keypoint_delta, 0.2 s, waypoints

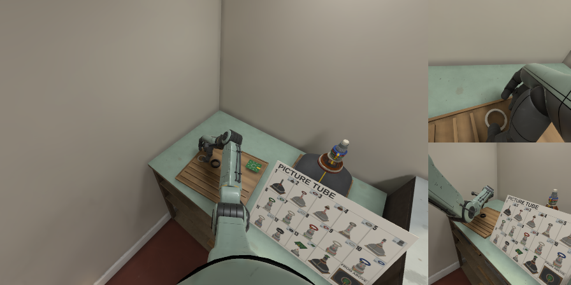R -66 779 653, -39 91 -12, -29 0 96, 33, tips 21 20 134, 21 93 136, 8 52 90, -13 48 80. Base. Camera 819, 0 72 69, 100 0 0

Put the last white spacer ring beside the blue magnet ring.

R500519499502500496498500504t500499500m500500500r500500500 B500500500
